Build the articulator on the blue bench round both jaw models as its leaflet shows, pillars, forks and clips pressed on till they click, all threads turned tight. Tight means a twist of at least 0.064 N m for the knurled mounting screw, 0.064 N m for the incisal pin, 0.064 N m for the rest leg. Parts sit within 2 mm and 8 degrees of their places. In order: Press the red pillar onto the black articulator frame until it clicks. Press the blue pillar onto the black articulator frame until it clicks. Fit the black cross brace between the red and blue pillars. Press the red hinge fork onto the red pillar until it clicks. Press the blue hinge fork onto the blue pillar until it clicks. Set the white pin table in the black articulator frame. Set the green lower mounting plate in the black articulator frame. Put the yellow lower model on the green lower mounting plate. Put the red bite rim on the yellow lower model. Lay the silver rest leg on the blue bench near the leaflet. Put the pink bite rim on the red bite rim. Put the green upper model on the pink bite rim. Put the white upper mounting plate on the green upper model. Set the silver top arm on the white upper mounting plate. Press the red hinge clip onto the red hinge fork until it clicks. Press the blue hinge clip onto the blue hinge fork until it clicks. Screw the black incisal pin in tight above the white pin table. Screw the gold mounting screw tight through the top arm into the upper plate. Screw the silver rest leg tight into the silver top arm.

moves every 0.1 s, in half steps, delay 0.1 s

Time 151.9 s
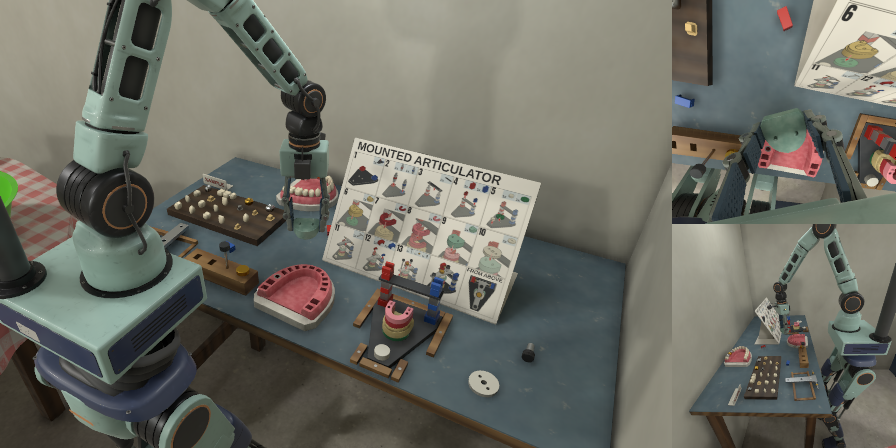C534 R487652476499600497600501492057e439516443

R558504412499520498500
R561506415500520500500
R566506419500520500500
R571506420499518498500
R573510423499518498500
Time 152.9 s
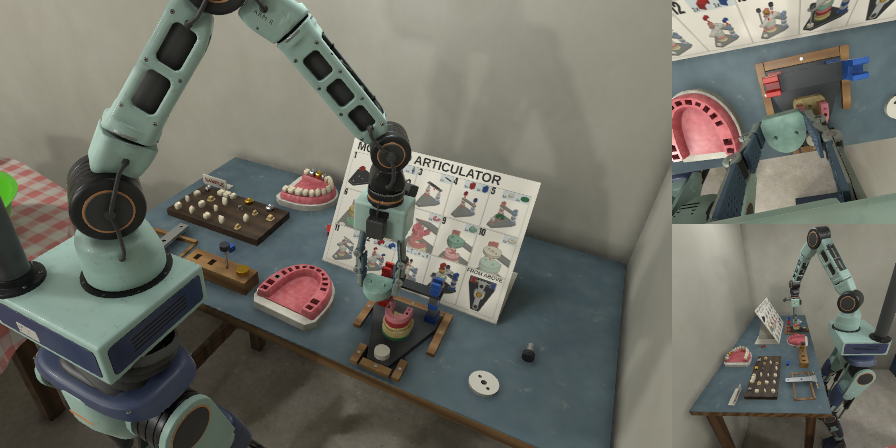C534 R525656433499600500591500458057e463525434

R533506480
R511502495501502497500
hold
R498498501
hold
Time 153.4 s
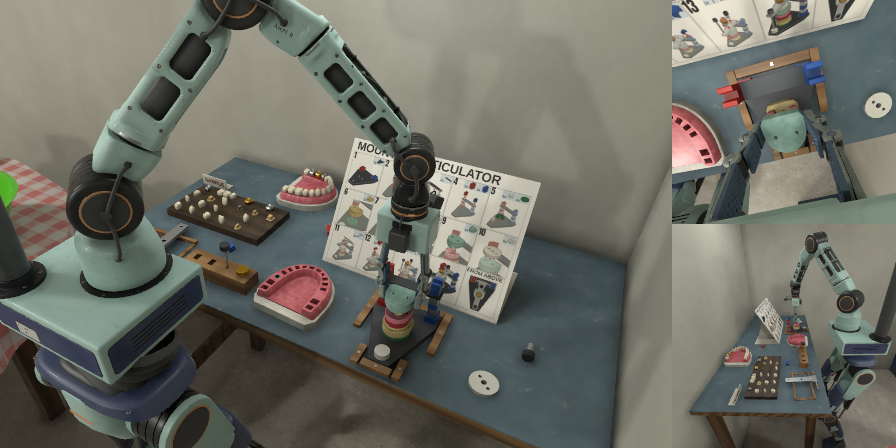C534 R533658428501600500588499453057e468528432

hold
R500506500
R501510502499500503500
R501510502
R500510500
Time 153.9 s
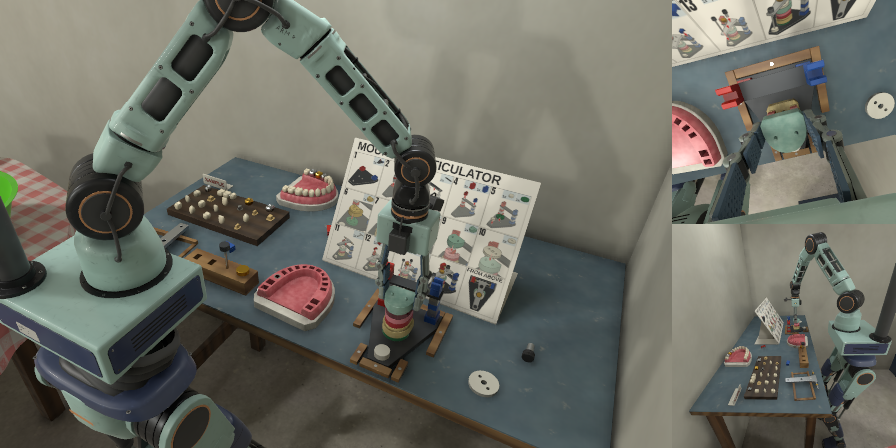C534 R533659428500600500588500453057e469529432

R500508500
R500508500
R500506500
R498506501
R498504501
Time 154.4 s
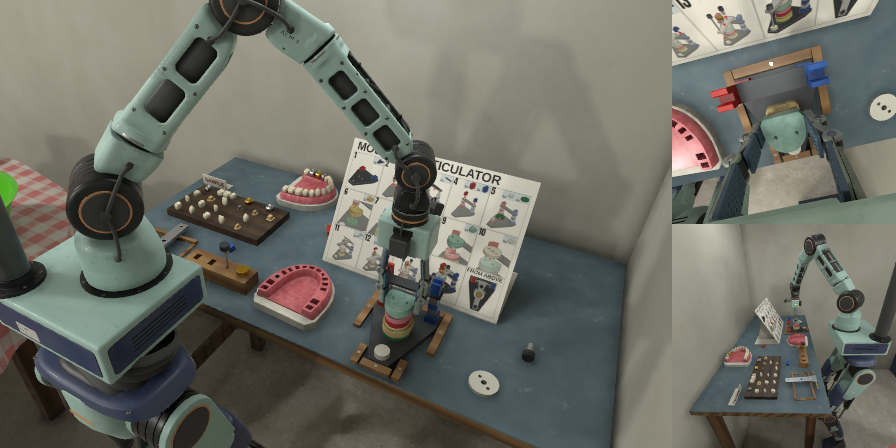C534 R533661428500600500588500453057e470530432

hold
R500502500
hold
R500502500500500500513
hold
R500500500
hold
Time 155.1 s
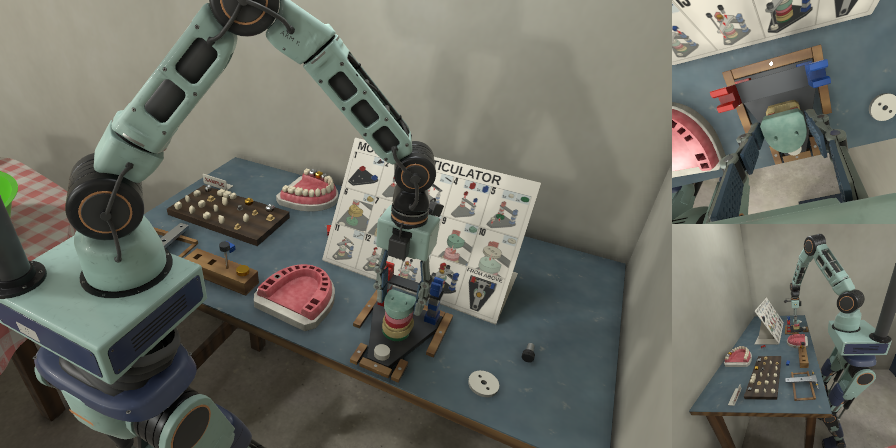C534 R533662428500600500588500453069e470530433

hold
hold
R500474500
R502448499
R509448492500504500500
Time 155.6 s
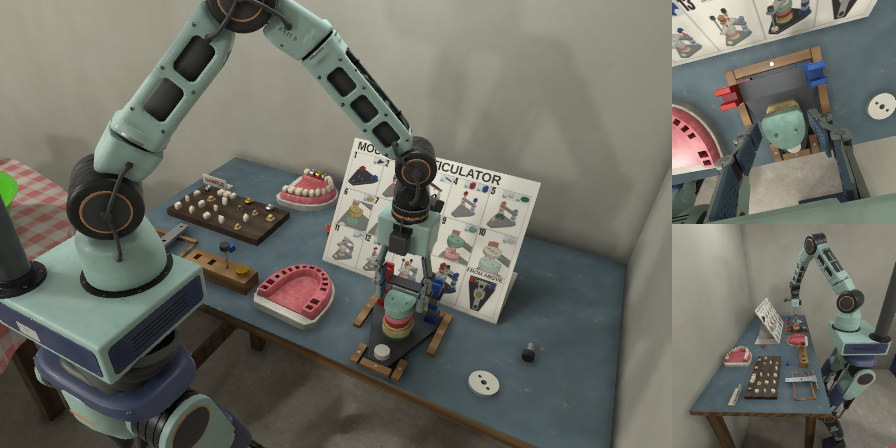C534 R533659428500600500588500453071e469529432

R521462481502512503500
R543476461503526505500
R563486443505538507500
R575504432503546505500
R575524429501548502500
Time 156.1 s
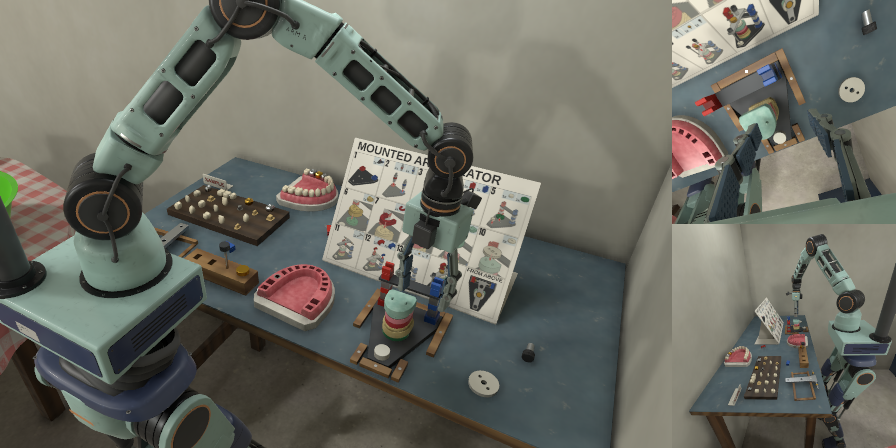C534 R542649420497600502579504438070e472531429

R570546433499546498500
R562560438497544495500
R559568441495544493500
R555568446495540493500
R544556458495532496500
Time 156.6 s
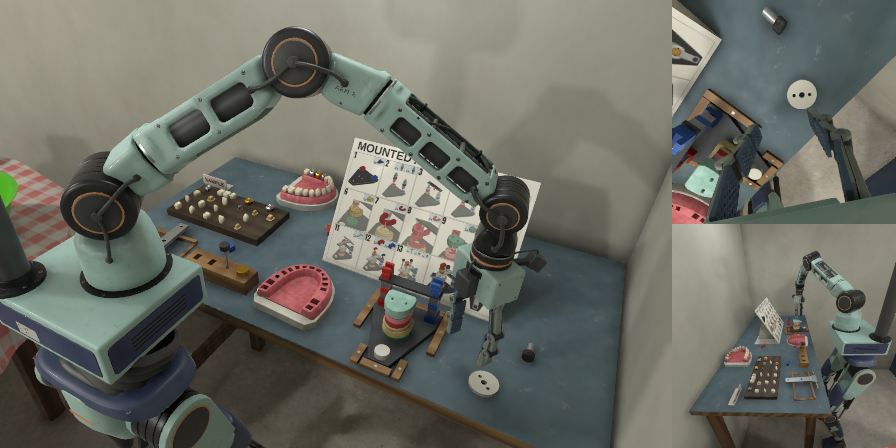C534 R562664401499600502541503409070e489549423

R530540470495522496500
R517520486498512497500
hold
R500500500499500498500
hold
